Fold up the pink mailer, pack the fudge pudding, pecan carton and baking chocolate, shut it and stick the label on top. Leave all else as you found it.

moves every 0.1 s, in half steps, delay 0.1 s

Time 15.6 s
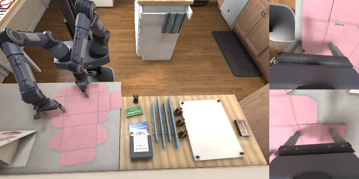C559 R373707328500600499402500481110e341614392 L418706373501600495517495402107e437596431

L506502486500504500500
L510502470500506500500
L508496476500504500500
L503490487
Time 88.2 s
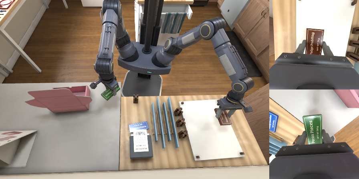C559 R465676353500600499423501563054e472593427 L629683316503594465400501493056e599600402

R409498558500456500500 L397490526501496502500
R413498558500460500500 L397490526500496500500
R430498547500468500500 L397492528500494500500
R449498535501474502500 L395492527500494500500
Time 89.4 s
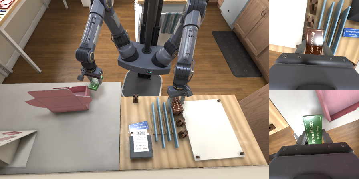C559 R441676369500600500404501528054e457589441 L561678333507594466402500481056e575587420

L397492526
L403490525501496502500
L422492522501496502500
L449496515
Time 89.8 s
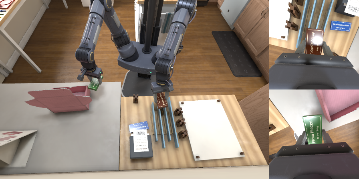C559 R441676369501600500404501528054e457589441 L540677338508594467403500478056e564587423

R501498502 L472498507500498500500
L486496503
L495498503
hold
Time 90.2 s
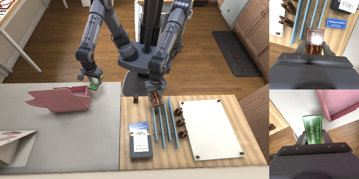C559 R441676369501600500404501528054e457589441 L534676340509594467403501476056e560588423

hold
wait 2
L503498501
R503498501 L505498502
hold
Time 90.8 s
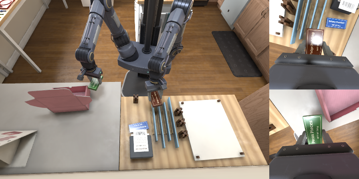C559 R441676369501600500404501528054e457589441 L534676340508594467403500476056e560588423

hold
hold
B500499500
B500493498
B499481495
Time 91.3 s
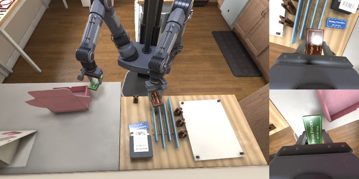C559 R441676369501600500404501528054e457590441 L534676340508594467403500476056e560588423

L496498502 B498468492
L495498503 B497456489
B497447486
B496440484
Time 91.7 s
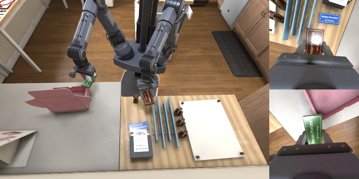C559 R427676374500600500405500531054e444590446 L519677343507594467402500479056e547588426

B496437484
B496438484
B496442485
B496448486
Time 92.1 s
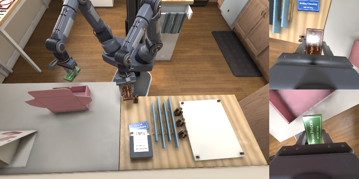C559 R396676387501600500406501535054e418589457 L487677351506594466401501483056e519588432

B497459489
B498470492
B499484495
B500491497
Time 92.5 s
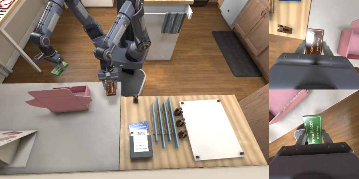C559 R375676397501600500408501538054e399589466 L465676358505594466401501487056e499588438

B502485496
B504471493
B505462490
B505463491
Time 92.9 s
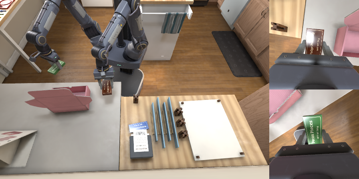C559 R368676399500600500408500540054e391590469 L457677359504594466401500488056e491588439

B504476494
hold
hold
hold
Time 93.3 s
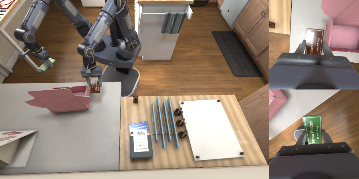C559 R353677404501600500409501542054e380589472 L442677361504594466400501490056e479588440

hold
hold
hold
hold
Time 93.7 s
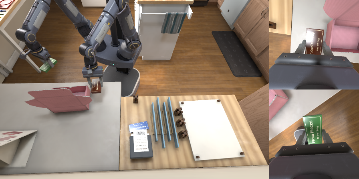C559 R355676403501600500409501541054e380590472 L443677361504594466400501490056e480588440

L487484497
L469472491
L443474485
L426482478
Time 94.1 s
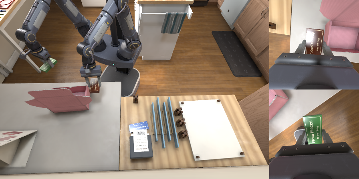C559 R355676403500600500409501541054e380590472 L440674360504594466400500490056e478588440

L412490473
L409498472
L415512474
L428522478
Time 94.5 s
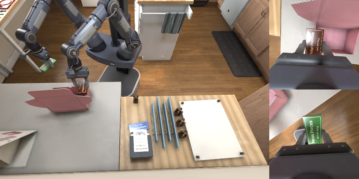C559 R355676403500600500409501541054e380589472 L421672355504594466401501490056e465595434

L447528485
L470528490
L487520497
L496508500
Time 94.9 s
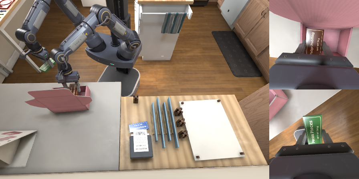C559 R355676403501600500409501541054e380589472 L409678351504594466401501490056e455602430

L498502501
hold
hold
hold
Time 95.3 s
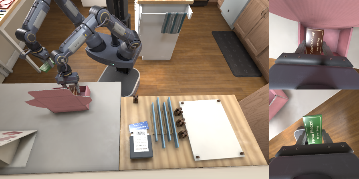C559 R355676403501600500409501541054e380589472 L408679351504594466401501490056e454603429

L504510500499500503500
L504524498
L504542495
L504554495
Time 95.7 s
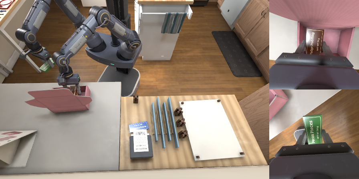C559 R355676403501600500409501541054e380589472 L408685350503594466400499490056e453604428

L504558495
L504560498
L502558499
L501556502
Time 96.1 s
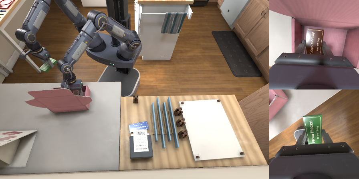C559 R355676403501600500409501541054e380589472 L408698349503594466401500490056e450608425

L503542501
L504528503500502500514
L503512501
L501502502
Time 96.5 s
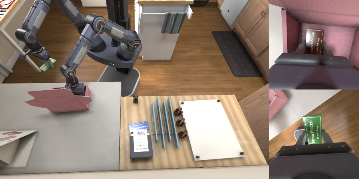C559 R355676403501600500409501541054e380589472 L409705349503594466400500491056e448611424

hold
hold
hold
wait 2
R511498483500496500500 L503476501
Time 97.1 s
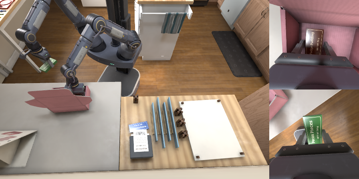C559 R355676403501600500409501541054e380589472 L409705349503594466400500491070e448611424

R524498463500490500500 L503450501
R537498441500484500500 L503422501
R547498424498478501500 L505406502
R551498415498476501500 L517406507500504500500
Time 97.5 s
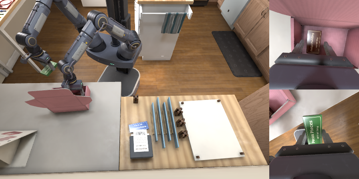C559 R360676393501600500406501533054e382591466 L409693349503594466400499491070e451607426

R551498415500478500500 L535422516500512500500
R549502416500478500500 L561440527500522500500
R547504417498478501500 L580458533500528500500
R549506416498476501500 L588466536500530500500
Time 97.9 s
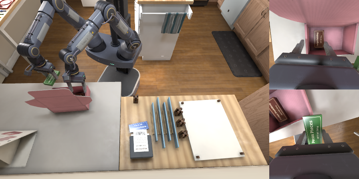C559 R370677375500600500401500516054e386598451 L418678353498594466400499503070e463597431

R551508415498476501500 L591470532498532501500
R549510416498476501500 L591480514500532500500
R545508421500478500500 L589490495500532500497
R535508433500482500500 L590502474500532500496
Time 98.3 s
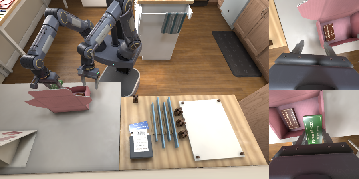C559 R380679356500600500400500498054e390609436 L437672357490594466404499526070e485588436

R527506452498488501500 L590510461500532500500
R515500477497494499500 L588512457500532500500
L588512457498532501497
L587512455498532501500
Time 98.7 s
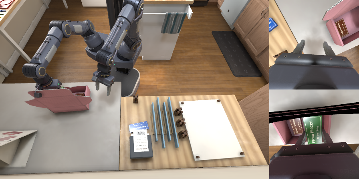C559 R385680347500600500400500490054e393621426 L457675348481594470413498549063e499589431

L589512454497534499497
L588512457499534498500
L588514457500532500500
L588514457498532501500
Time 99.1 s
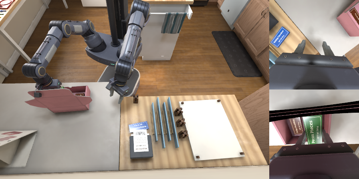C559 R385680347500600500400500490054e393621426 L476678338474593475428499569060e508592425

L588512457498532501500e521532453
L590512456498532501500
L590514456497534499500
L588514457497532499500
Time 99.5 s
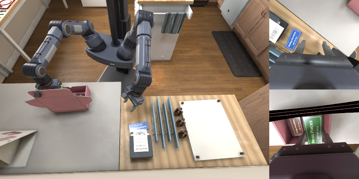C559 R385680347500600500400500491054e393621426 L498682326467593482449499586060e515602412

L588512457500532500500
L590514456500532500500
L585514459498532501500
L569508469497524499500
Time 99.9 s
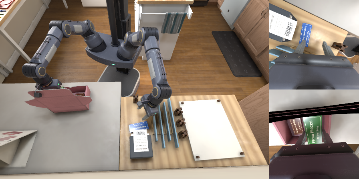C559 R385680347500600500400500491054e393621426 L515684318464593490469498595060e520613402

L544504480497516499500
L521500489
L512500496500504500500
L504496500
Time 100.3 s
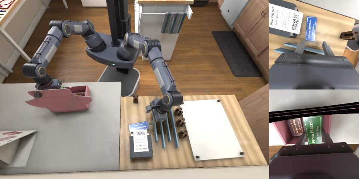C559 R385680347500600500400500491054e393621426 L524686313463593493479499598060e525626393

hold
hold
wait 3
R498498505 L495496503
hold
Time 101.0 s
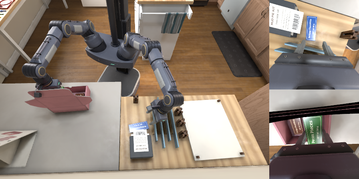C559 R385680347500600500400500491054e393621426 L524686313463593493479499598060e525627393

R497498504
hold
hold
R498512501 L495512498
R500526500500498500500 L490526494
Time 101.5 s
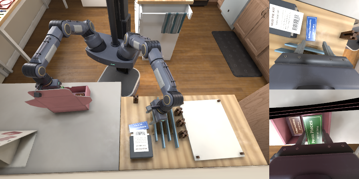C559 R385680347500600500400500491054e393621426 L524686313463593493479499598060e525627393

R499542498 L485542488497500499500
R498554496 L480552483
R498558496 L478558484
R501560497501498502500 L479558486
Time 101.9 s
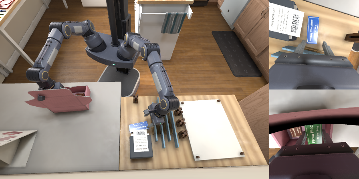C559 R385689346500600500401500490054e392623424 L521695310463593492479500598060e524630390

R500560500 L483548493
R499556503 L486532498
R497542504 L490514503
R499528503 L496504502
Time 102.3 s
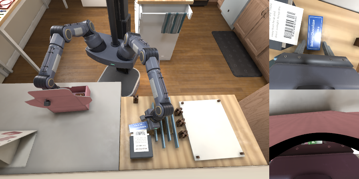C559 R385702346499600501401499489054e393627422 L517705308463593492479500598060e522635388

R499512503
hold
hold
R499498503499500498513 L499496503500500500497
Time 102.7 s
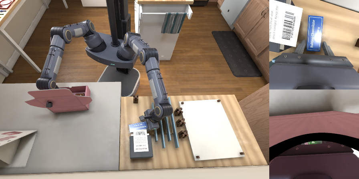C559 R385706346499600501401499489054e392628422 L517706308463593492479500598060e522635388

L499496503500500500496
hold
hold
L497498504498500501497
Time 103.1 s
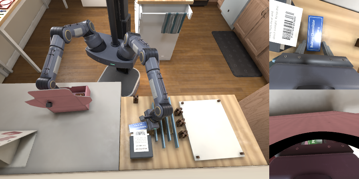C559 R385706346500600500401500489063e392628422 L517706308463593492479500598056e522635388

hold
L499498503500500500497
hold
L499498503500500500497
